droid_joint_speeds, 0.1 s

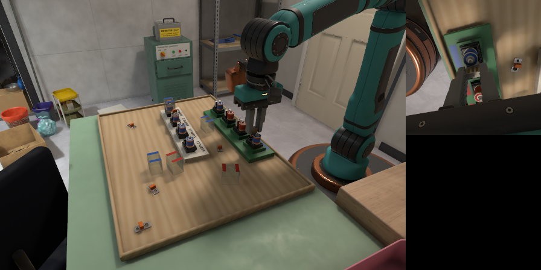R joints -27 3 101 0 76 100, 617 279 919, 0 -1 -100, 96 29 0, 19. Camera 816 833 1263, -9 -84 -54, -99 11 0

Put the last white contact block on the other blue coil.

[0.00, 0.01, 0.04, 0.00, -0.05, 0.00, 0.88]
